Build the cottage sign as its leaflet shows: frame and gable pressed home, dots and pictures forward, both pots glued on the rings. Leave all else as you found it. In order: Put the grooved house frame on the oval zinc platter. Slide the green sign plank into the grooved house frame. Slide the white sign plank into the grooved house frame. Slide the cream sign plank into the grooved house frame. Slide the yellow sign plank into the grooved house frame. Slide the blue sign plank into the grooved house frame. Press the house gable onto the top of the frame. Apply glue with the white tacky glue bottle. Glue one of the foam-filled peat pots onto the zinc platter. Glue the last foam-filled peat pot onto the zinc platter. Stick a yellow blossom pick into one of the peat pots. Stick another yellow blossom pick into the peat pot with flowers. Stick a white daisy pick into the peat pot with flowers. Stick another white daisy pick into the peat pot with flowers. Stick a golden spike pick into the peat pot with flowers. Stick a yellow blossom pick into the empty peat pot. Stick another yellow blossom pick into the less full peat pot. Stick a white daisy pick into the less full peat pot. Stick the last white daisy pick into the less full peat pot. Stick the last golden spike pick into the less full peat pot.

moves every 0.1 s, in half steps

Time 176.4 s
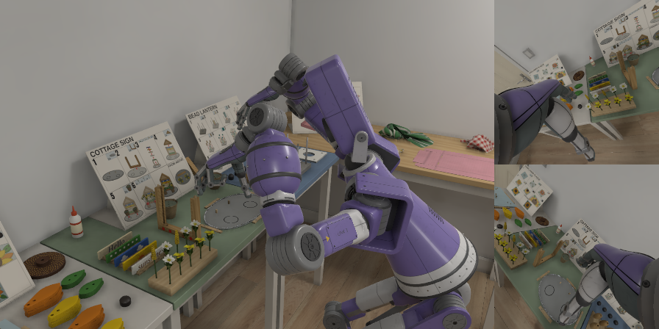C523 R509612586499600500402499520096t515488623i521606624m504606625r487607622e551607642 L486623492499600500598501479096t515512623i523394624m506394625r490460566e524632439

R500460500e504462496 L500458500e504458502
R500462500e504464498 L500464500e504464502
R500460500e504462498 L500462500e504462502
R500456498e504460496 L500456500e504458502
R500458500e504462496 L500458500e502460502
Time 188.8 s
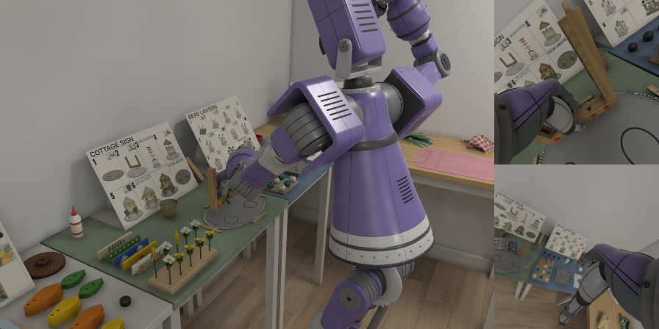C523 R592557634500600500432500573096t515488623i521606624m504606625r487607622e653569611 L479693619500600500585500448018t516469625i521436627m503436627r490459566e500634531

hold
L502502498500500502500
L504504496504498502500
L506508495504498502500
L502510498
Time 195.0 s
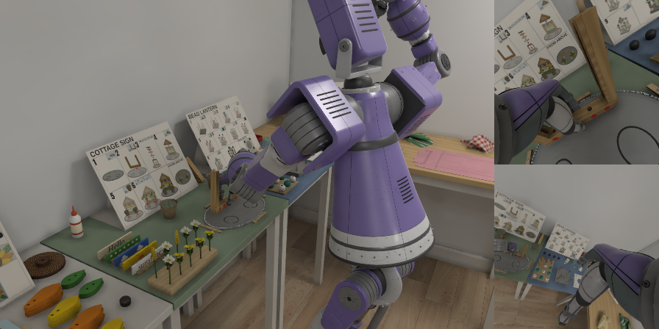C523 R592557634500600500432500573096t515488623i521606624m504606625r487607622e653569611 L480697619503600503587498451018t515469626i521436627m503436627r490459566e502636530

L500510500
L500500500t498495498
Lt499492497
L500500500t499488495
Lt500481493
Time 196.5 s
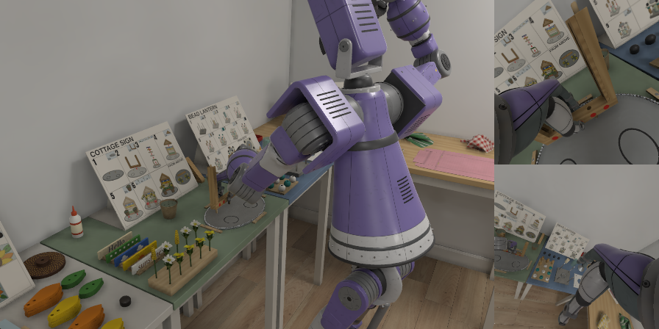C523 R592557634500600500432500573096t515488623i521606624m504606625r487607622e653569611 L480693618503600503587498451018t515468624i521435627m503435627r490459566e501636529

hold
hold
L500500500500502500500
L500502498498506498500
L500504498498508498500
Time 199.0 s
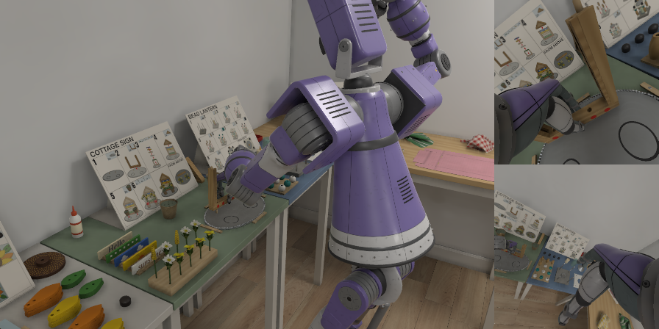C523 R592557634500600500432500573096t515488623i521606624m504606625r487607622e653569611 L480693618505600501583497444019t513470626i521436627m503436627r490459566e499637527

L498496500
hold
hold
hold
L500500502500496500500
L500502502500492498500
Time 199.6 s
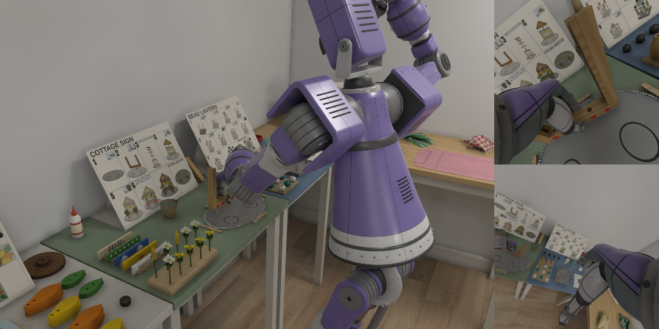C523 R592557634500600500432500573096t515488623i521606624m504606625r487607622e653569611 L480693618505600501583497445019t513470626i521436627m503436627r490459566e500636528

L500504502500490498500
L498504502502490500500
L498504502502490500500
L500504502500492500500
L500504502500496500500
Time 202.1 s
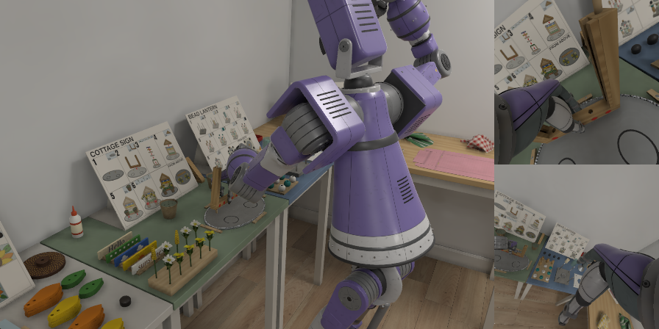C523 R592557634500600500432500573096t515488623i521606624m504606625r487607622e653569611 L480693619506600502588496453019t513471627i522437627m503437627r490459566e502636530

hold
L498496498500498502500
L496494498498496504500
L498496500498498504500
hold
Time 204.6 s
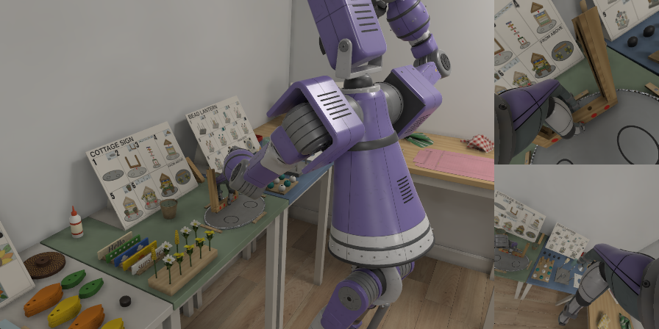C523 R592558634500600500432500573096t515488623i521606624m504606625r487607622e653569611 L479697619513599499586488450019t515471624i522436627m503438626r490459566e502634532

hold
hold
Lt501478493i499513497m501509497
L500498500
L502490498
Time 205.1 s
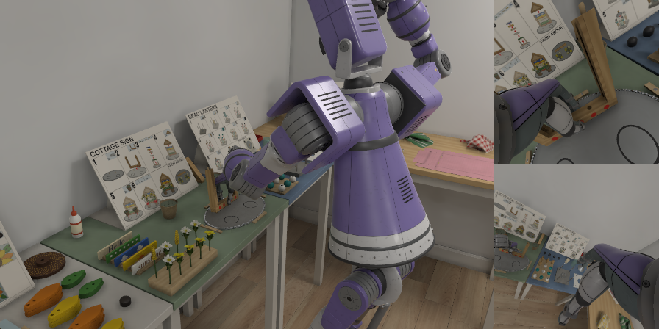C523 R592558634500600500432500573096t515488623i521606624m504606625r487607622e653569611 L480697619513599498586488450018t515468624i522435628m503436627r490459566e502634532

L502482500i499513496m500510496
L500478500
L500480500
hold
L498496500
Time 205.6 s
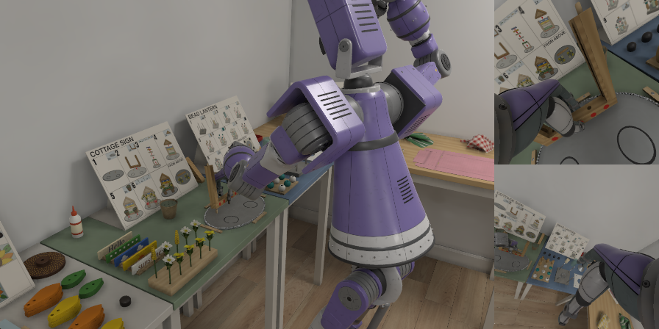C523 R592557634500600500432500573096t515488623i521606624m504606625r487607622e653569611 L480692619513599498586488450018t514469624i522435628m502436627r490459566e501635531

hold
hold
L500502500500502498500
L500506500497504494500
L500510498497504494500
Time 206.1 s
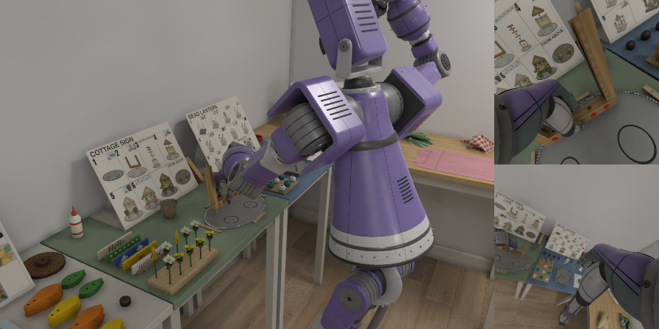C523 R592557634500600500432500573096t515488623i521606624m504606625r487607622e653569611 L480693618516599497584485448018t514469624i522435628m502436627r490459566e501634532

L500510500
L500512500500502500500
L500510500
L500510500
L500512500
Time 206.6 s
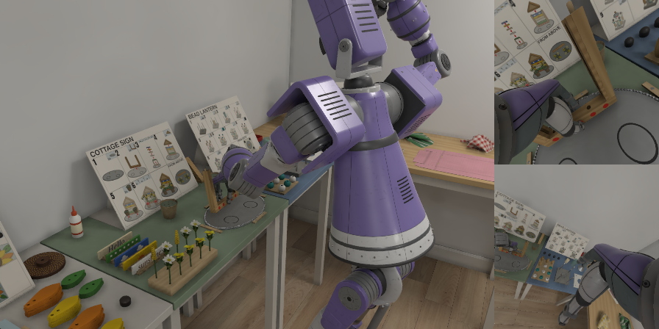C523 R593557634500600500432500573096t515488623i521606624m504606625r487607622e653569611 L479696619516599497584485447018t515468624i522435627m502436627r490459566e501634532

L502512500
L502510498
L500500500
hold
hold
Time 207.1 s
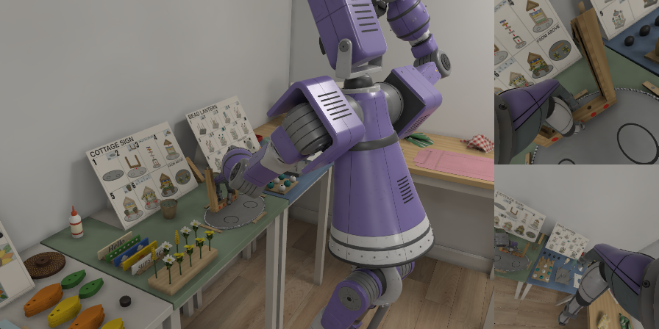C523 R592558634500600500432500573096t515488623i521606624m504606625r487607622e653569611 L479697619516599497584485447018t515469624i522435627m502436627r490459566e502634533

L502500498
hold
hold
L502492498
L502482498
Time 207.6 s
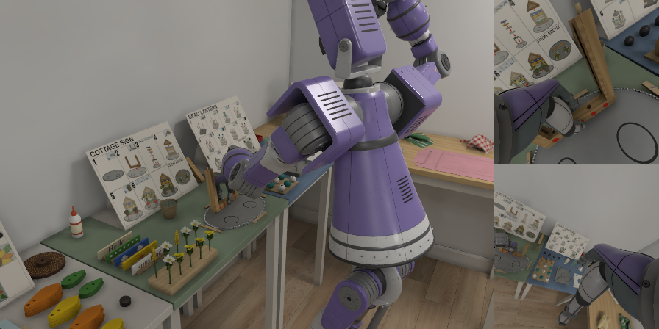C523 R592558634500600500432500573096t515488623i521606624m504606625r487607622e653569611 L480696618516599497584485448018t516468624i522434628m502436627r490459566e501634532

L500478500
L500478500
hold
hold
hold
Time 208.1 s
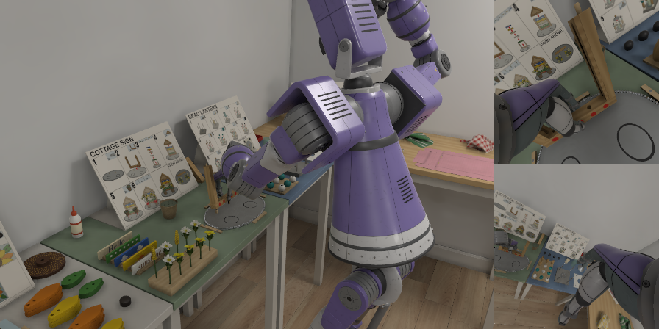C523 R592558634500600500432500573096t515488623i521606624m504606625r487607622e653569611 L480693618516599497584485447018t515468624i522434628m502436627r490459566e500634531

L500500500509504507500
L502502498520508516500
L503504494522510520500
L504504496522510520500
L502502498513506513500
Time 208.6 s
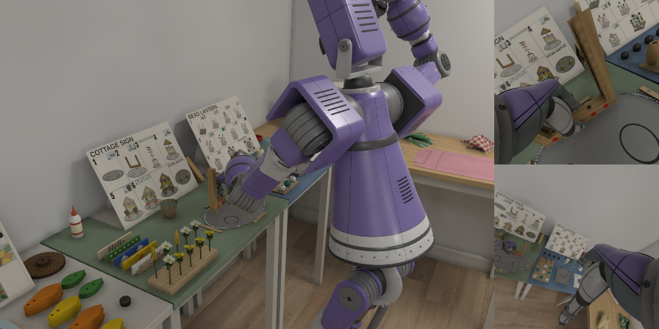C523 R592557634500600500432500573096t515488623i521606624m504606625r487607622e653569611 L480693618502599512580506441018t515468624i522434627m502436627r490459566e500640522

L502502500504502504500
hold
hold
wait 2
L500504500
L500508498
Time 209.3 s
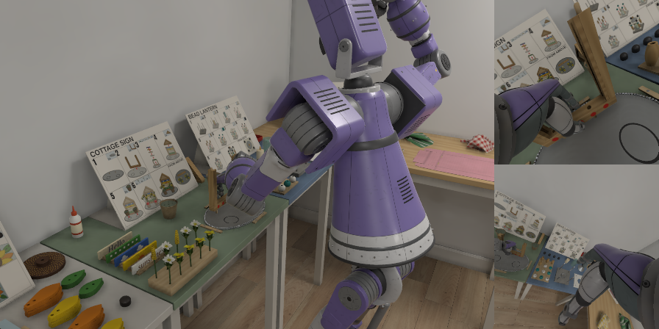C523 R592557634500600500432500573096t515488623i521606624m504606625r487607622e653569611 L480694618501599513580507440018t515468624i522434627m502436627r490459566e500641521

L500510498
L500512498
L500510500
L500510500
L500510500
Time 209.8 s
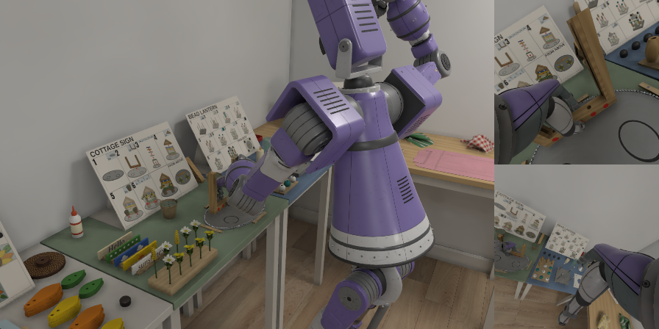C523 R592557634500600500432500573096t515488623i521606624m504606625r487607622e653569611 L480697618501599513580507440018t515468624i522434627m502436627r490459566e501641521

L502512500
L502510500
L502506500
L502506500
hold
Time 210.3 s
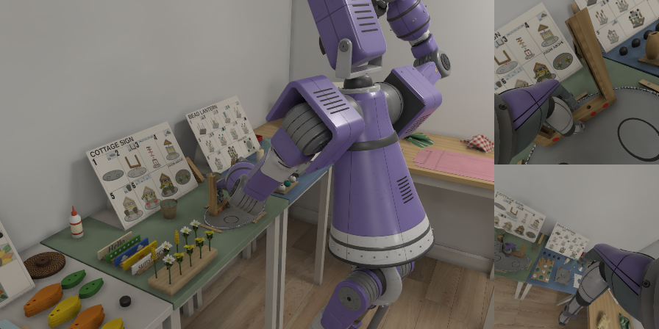C523 R592558634500600500432500573096t515488623i521606624m504606625r487607622e653569611 L480699618501599513580507441018t515468624i522434627m502436627r490459566e502642522

L500504500
L500506500
L502508498
L500500500
hold
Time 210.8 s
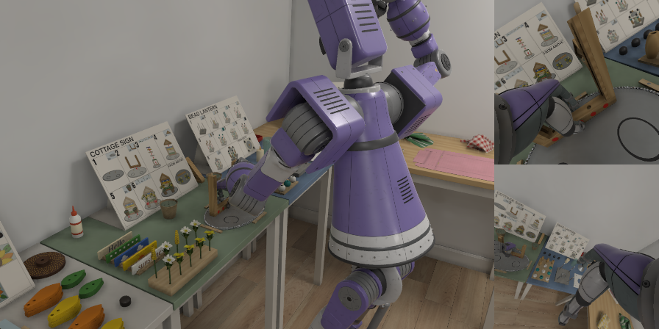C523 R592558634500600500432500573096t515488623i521606624m504606625r487607622e653569611 L480699618501599513580507440018t515468624i522434627m502436627r490459566e502642522

L500500500
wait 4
L502502498
L502504498
L500506500
L500508498
L500510498
L500512498
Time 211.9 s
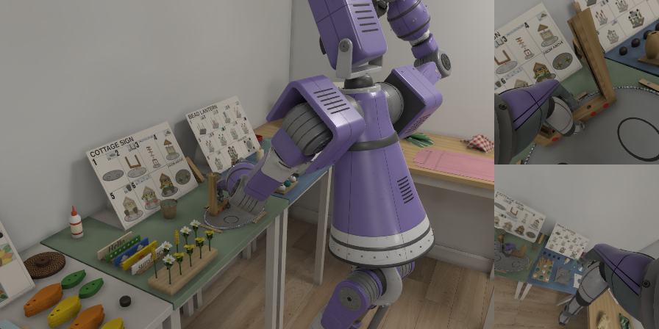C523 R593557634500600500432500573096t515488623i521606624m504606625r487607622e653569611 L480699618501599513580507440018t515468624i522434627m502436627r490459566e502642522

hold
L500500500
hold
hold
hold
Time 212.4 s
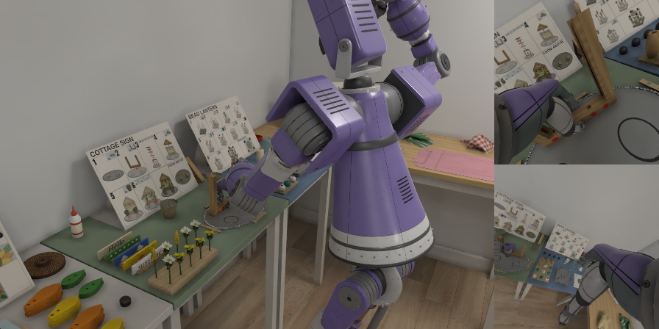C523 R592558634500600500432500573096t515488623i521606624m504606625r487607622e653569611 L480699618501599513580507440018t515468624i522434627m502436627r490459566e502642522

hold
hold
L502498498
L502496498
hold
L502496500500500500500
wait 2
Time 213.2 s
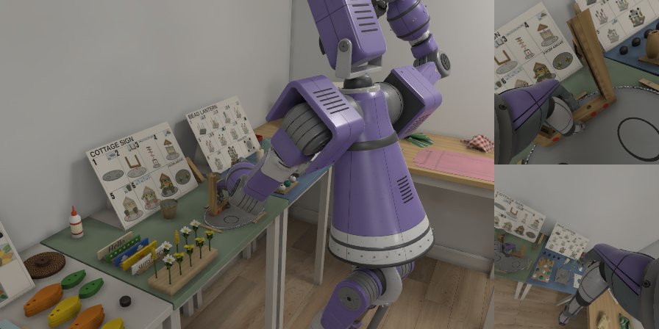C523 R592557634500600500432500573096t515488623i521606624m504606625r487607622e653569611 L480699618501599513580507441019t515468624i522434628m502435627r490459566e502642522

Lt500489497i500507498m500505498
Lt500499500i500500501m500501500
Lt500501500i500499500m500499500
L500492500t500502500i499499500m500499500
L500476500t500502500i499499499m500499499
L500456500t500503499i499498499m500498499
L500446500t500508500i500493498m501493499
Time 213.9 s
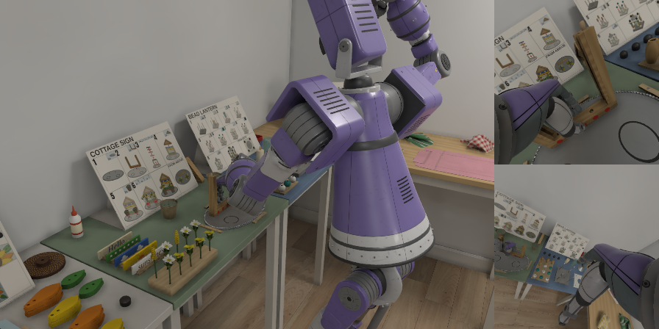C523 R592557634500600500432500573096t515488623i521606624m504606625r487607622e653569611 L480694618501599513580507441024t515471624i521431627m502433627r490459566e501642521

L500450498t500509500i502492498m503492499
L500470500i502496499m503495499
L500490500m503499499
Li501501500
Li501501500
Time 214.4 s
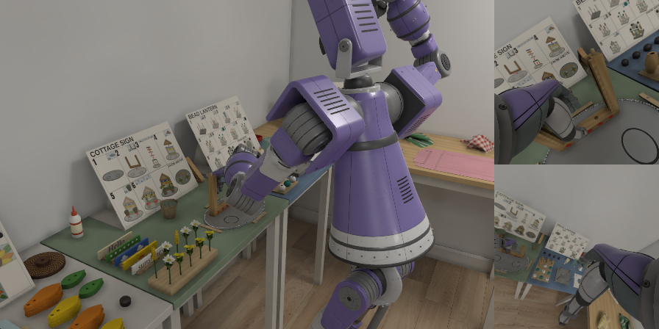C523 R592558634500600500432500573096t515488623i521606624m504606625r487607622e653569611 L480687618501599513580507441039t515480624i523425626m506426625r490459566e499641521

L500496500t500497500i501503500m500502500
L500474502t500491500i500509500m500508500
L500448502500498502500t500488500i500513500m500512500
L498422498498498502500t500497500i500503500m500501500e481482508
L495402494498498502500t501486496i499508498m500507498r500500498e473476511
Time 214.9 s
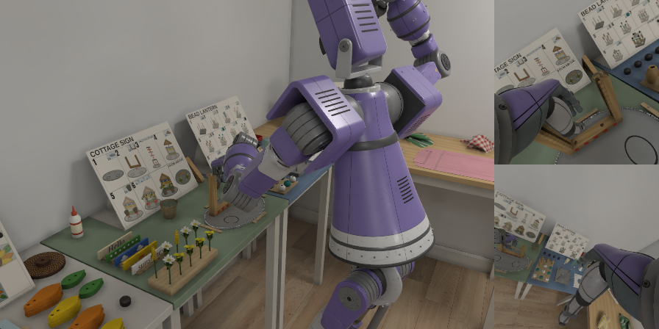C523 R593557634500600500432500573096t515488623i521606624m504606625r487607622e653569611 L479673618500599513581508441022t515471624i524435626m506434625r490459566e497639522

L485398488498498502500t500497500i500504500m500504500r500501500
L473400475498498502500t501493498i499506499m500505499r500500499
L462416462496498500500t502483493i499511496m500509496r500500498
L446426447496498502500t500502501i500501500m500500501r500500501
L435448436498498502500t500495499i500503499m500503499r500500499
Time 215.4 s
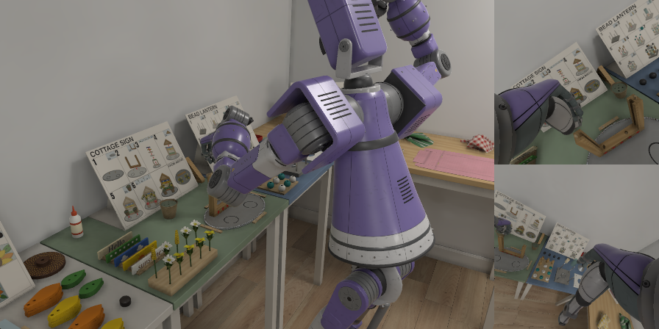C523 R593558634500600500432500573096t515488623i521606624m504606625r487607622e653569611 L469650608497599511582509443001t516459622i523444624m506442624r490460565e488633519

L428468431498496502500t499511504i501494502m500496503r500500502e456488444
L426484429e457490438
L422492426498498502500
L424502426m500499500
L424500426498498502500
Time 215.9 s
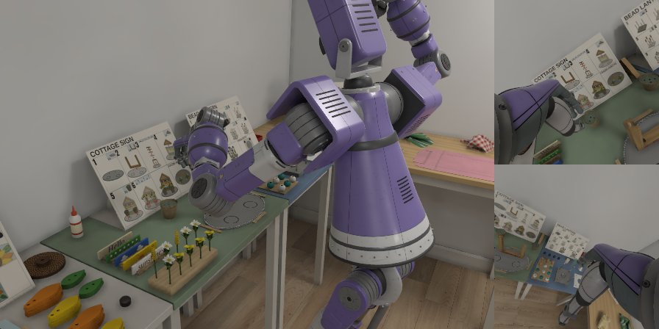C523 R592558634500600500432500573096t515488623i521606624m504606625r487607622e653569611 L449647588495599510583509444013t515467624i524439625m506439625r490460566e477632502

L426506425
L424512426498498502500
L426524429498498502500
L428534429498496502500
L430544431e495492434
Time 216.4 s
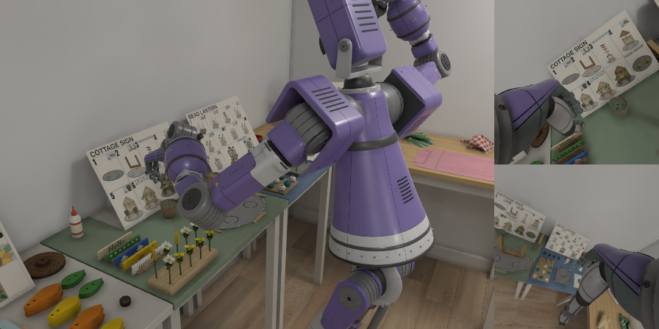C523 R592558634500600500432500573096t515488623i521606624m504606625r487607622e653569611 L429653568493599508584510446013t515467624i524439625m506439625r490460566e474630483

L435554436498498502500e500492442
L439564440498498502500
L444570446500498502500
L448580449500498502500
L453582453498498504500
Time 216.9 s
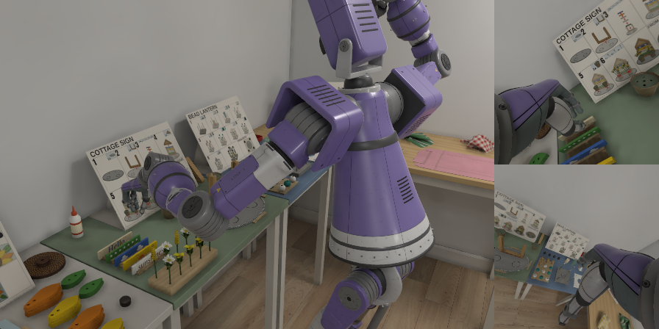C523 R592558634500600500432500573096t515488623i521606624m504606625r487607622e653569611 L413672552492599507584511447013t515467624i524439625m506439625r490460566e475630471

L455586454498498504500
L457586456
L464572464500498502500
L473556473
L486530485500498502500
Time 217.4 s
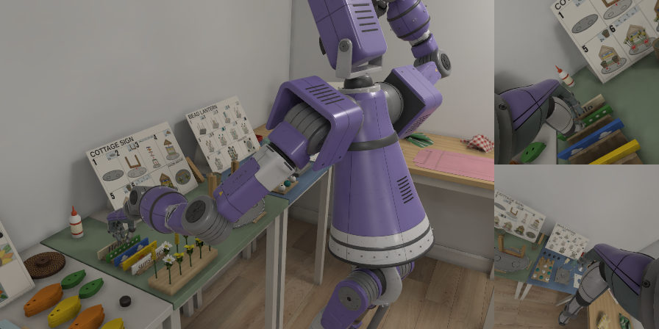C523 R592557634500600500432500573096t515488623i521606624m504606625r487607622e653569611 L403691542490599506585512448013t515467624i524439625m506439625r490460566e477632471

L496510496
hold
hold
L500518502
L498534502
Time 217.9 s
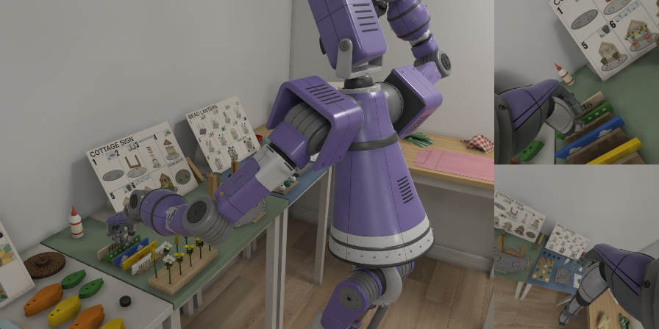C523 R593557634500600500432500573096t515488623i521606624m504606625r487607622e653569611 L403694543490599506585512449013t515467624i524439625m506439625r490460566e478633472

L500526502
hold
hold
hold
Lt500493500i497507499m498506500
hold
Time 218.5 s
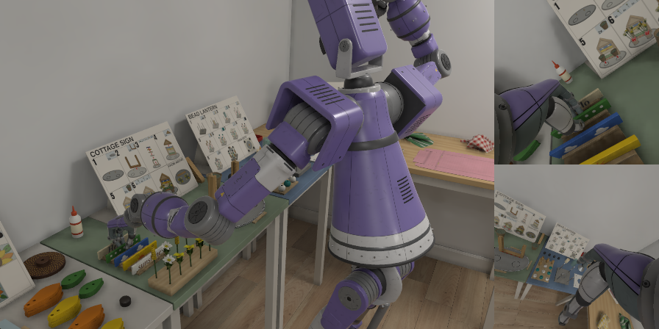C523 R592558634500600500432500573096t515488623i521606624m504606625r487607622e653569611 L403696543490599507585512449007t515464624i522443625m505442625r490460566e478634473

Lt500495500i498506500
Lt500497500i499503500
Lt500495499i499505499m500503499
Lt500493498i500505499m500505499
Lt501491498i500506499m500506499
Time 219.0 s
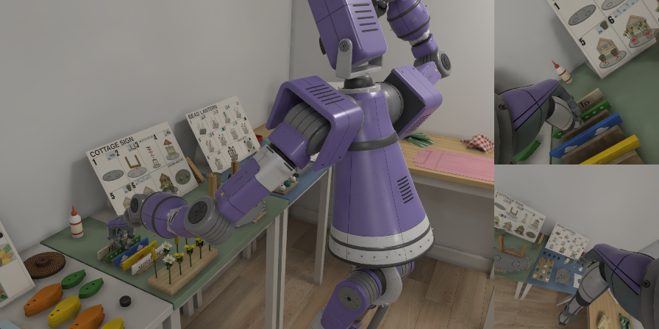C523 R592558634500600500432500573096t515488623i521606624m504606625r487607622e653569611 L403696543490599507585512449002t515463625i521446626m504445626r490460566e478634473

Lt501489497
Lt501487496m500505497
Lt501486495i500504498
hold
hold
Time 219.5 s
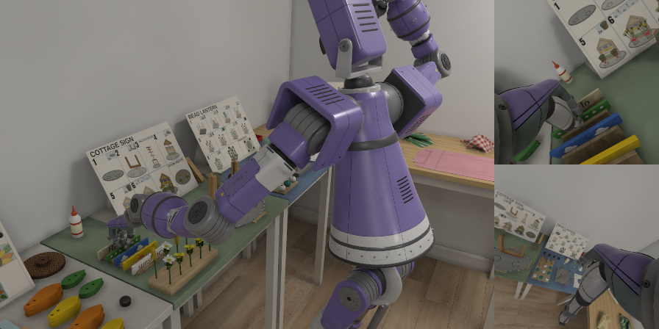C523 R592558634500600500432500573096t515488623i521606624m504606625r487607622e653569611 L403696543490599507585512449001t515461625i521445626m503445626r490460566e478634473

L500482500
L500462502
L509444509
L520432520
L531422531e487484491
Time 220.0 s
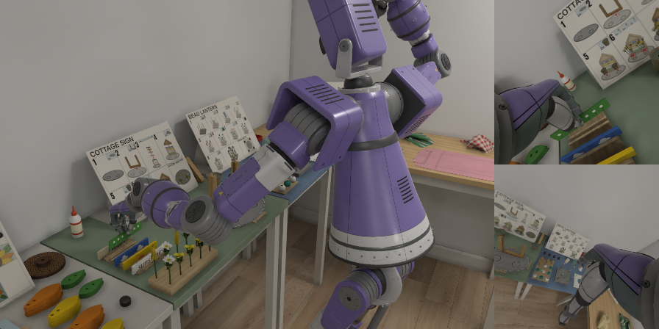C523 R592557634500600500432500573096t515488623i521606624m504606625r487607622e653569611 L406682546489599507585512449001t515461625i522444626m503445626r490460566e477632470

L538416540
L543414544
L545412546
L547414547
L550420551
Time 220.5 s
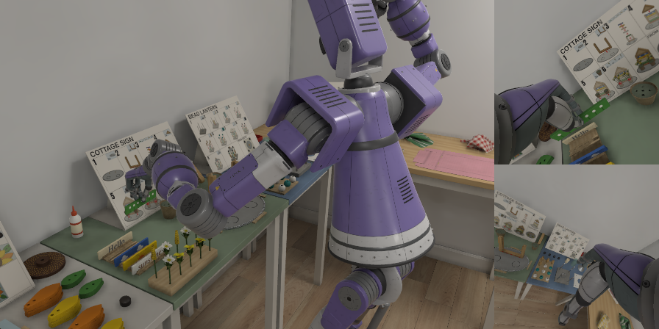C523 R592557634500600500432500573096t515488623i521606624m504606625r487607622e653569611 L418659558489599507585513449001t515461625i522444626m503445626r490460566e474629473

L556430556
L561438562
L563448566
L568460569
L572470571e506498572
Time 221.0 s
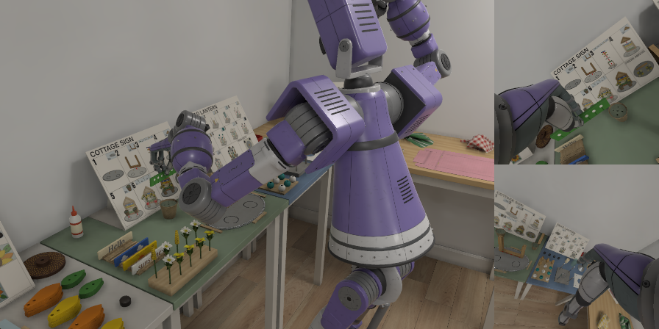C523 R592558634500600500432500573096t515488623i521606624m504606625r487607622e653569611 L436644576490599507585512449001t515461625i522444626m503445626r490460566e473629489

L576478574e510498575
L576488574
L576498576
L574498575
L576500576
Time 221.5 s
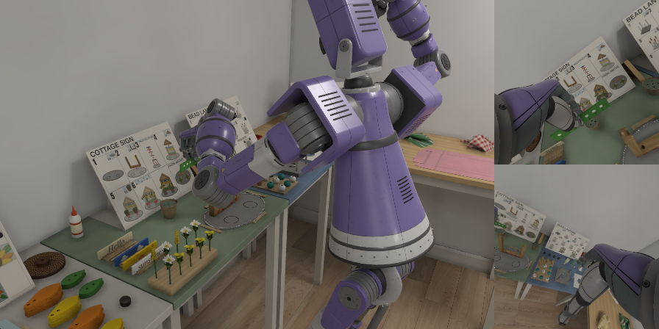C523 R592558634500600500432500573096t515488623i521606624m504606625r487607622e653569611 L456642596490599506585512449001t515461625i522444626m503445626r490460566e479630510

L576504574
L576508574
L576516574e541492566
L572524571
L554540553
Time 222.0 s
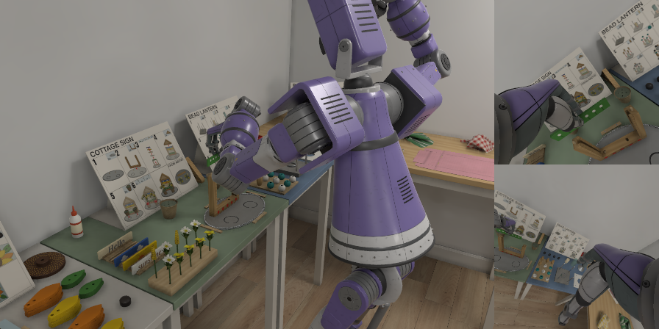C523 R592558634500600500432500573096t515488623i521606624m504606625r487607622e653569611 L476646616490599506585512449001t515461625i522444626m503445626r490460566e490628529

L534546533
L516532514
hold
hold
hold
L502502500492508501500
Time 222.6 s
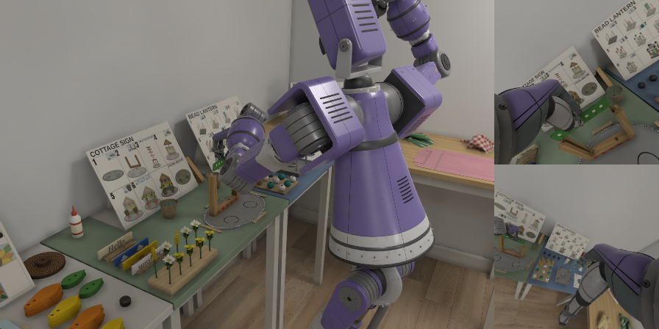C523 R592557634500600500432500573096t515488623i521606624m504606625r487607622e653569611 L479652619490599507585512449001t515461625i522444626m503445626r490460566e495630531

L502504502486512501500
L502504502490510499500
hold
L500504500500500500500
L500508500
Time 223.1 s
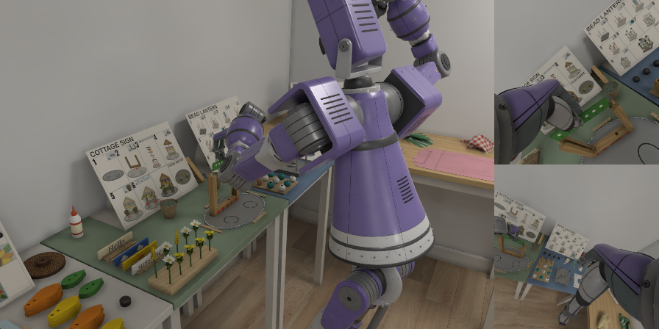C523 R592558634500600500432500573096t515488623i521606624m504606625r487607622e653569611 L480653619490599501582509443001t515461625i522444626m503445626r490460566e494629532

L500510500
L500510500
L500510502
L502510502
L502512502
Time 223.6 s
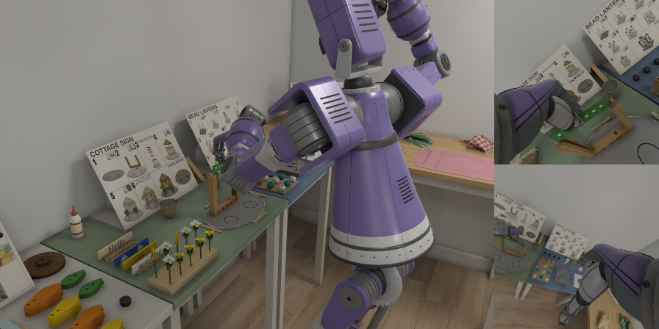C523 R592558634500600500432500573096t515488623i521606624m504606625r487607622e653569611 L480656619490599501582509443001t515461625i522444626m503445626r490460566e495630532

L500514500
L498514498508500495500
L497514494511500493500
L498508496510500495500
hold
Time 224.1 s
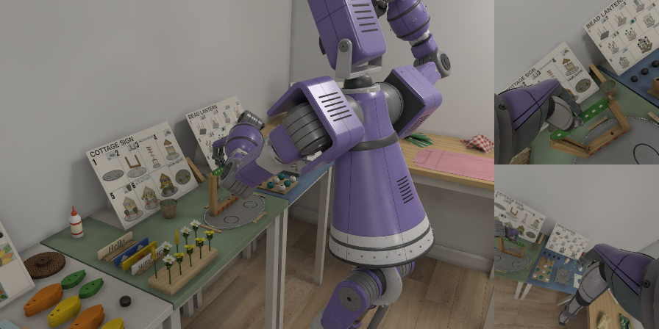C523 R592558634500600500432500573096t515488623i521606624m504606625r487607622e653569611 L480659619493600506582509444001t515461624i522444626m503445626r490460566e495633529

L500500500
hold
L500504500
L500522500
L500544500
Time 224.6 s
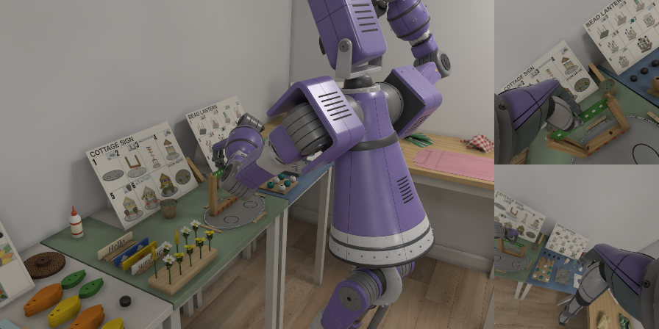C523 R592557634500600500432500573096t515488623i521606624m504606625r487607622e653569611 L480662619493600507582509444001t515461624i522444626m503445626r490460566e495633528

L500560500e507512489
L500566500e507512489
L500570500
L502572498
L502566500
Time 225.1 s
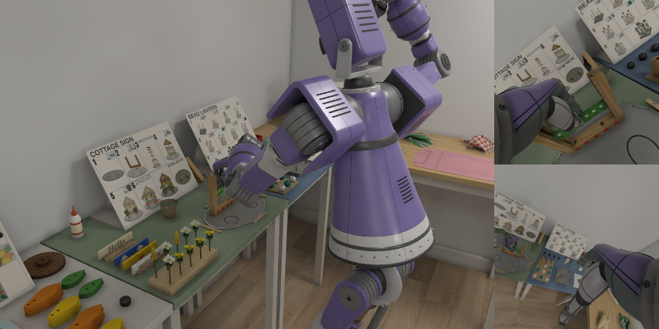C523 R592558634500600500432500573096t515488623i521606624m504606625r487607622e653569611 L480681619493600507582509444001t515461624i522444626m503445626r490460566e498637526

L502566500
L500552500
L500536498
L500518500
L500504500
